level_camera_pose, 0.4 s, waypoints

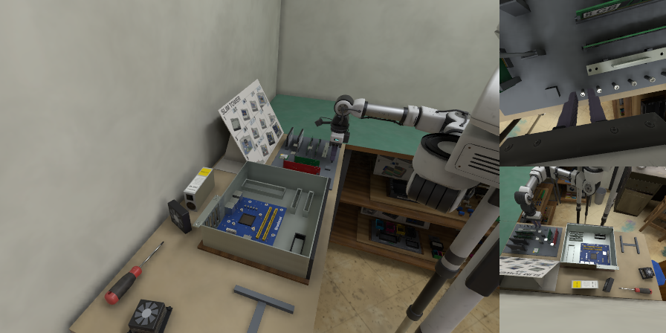R 351 590 949, 0 100 1, 36 0 93, 19. Base. Camera 623, 0 56 83, 100 0 0
R588648487500600501536500593019 B500500500

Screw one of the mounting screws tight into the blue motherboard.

R588650487500600501536500593000
